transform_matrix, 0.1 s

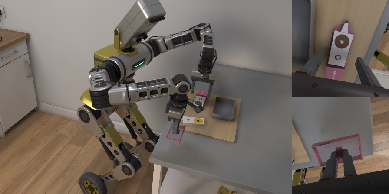R 470 -262 89, 0 0 -100, 24 -97 0, 13. L 423 97 74, 0 -1 -100, -97 -23 0, 70. Base. Camera 854 -1129 818, -44 72 -53, 84 55 5
right matrix: 0.972 0.237 0.002 0.470 0.237 -0.972 -0.002 -0.262 0.002 0.002 -1.000 0.089; gripper: 0.013
left matrix: 0.231 -0.973 -0.001 0.423 -0.973 -0.231 -0.013 0.097 0.013 0.004 -1.000 0.074; gripper: 0.070
base: 0.000 0.000 0.000

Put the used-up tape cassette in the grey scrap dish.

right matrix: 0.972 0.236 0.002 0.470 0.236 -0.972 -0.002 -0.261 0.002 0.003 -1.000 0.089; gripper: 0.000
left matrix: 0.231 -0.973 -0.003 0.423 -0.973 -0.231 -0.010 0.097 0.009 0.005 -1.000 0.068
